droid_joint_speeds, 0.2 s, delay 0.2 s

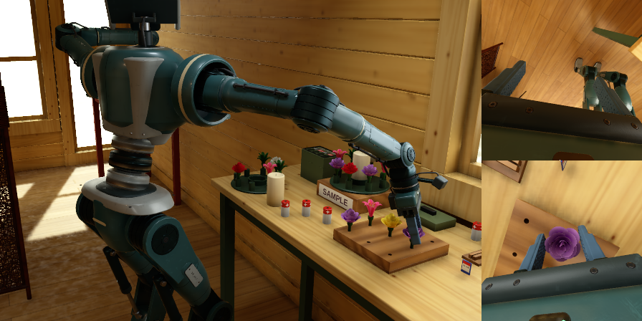R joints 71 94 -99 82 -103 54 -111, 319 -684 72, 9 -30 -95, -95 -30 0, 52. L joints -13 109 16 105 109 -88 19, 381 439 296, 0 0 -100, 0 -100 0, 110. Torso joints 414. Base. Camera -777 -1066 595, 71 63 -30, 67 -75 1

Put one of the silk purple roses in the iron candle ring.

[0.49, 0.21, 0.10, 0.34, -0.11, 0.60, -0.01, 0.55, -0.03, -0.02, 0.01, 0.01, -0.03, 0.01, 0.01, 0.00, 0.011, 0.000, 0.000, 0.00]
